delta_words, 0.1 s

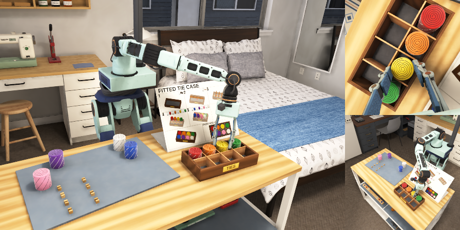R 248 617 1077, -7 97 -23, -95 0 31, 54. Base. Camera 1474, 2 42 91, 100 -4 0

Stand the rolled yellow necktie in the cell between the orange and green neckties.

R close 10
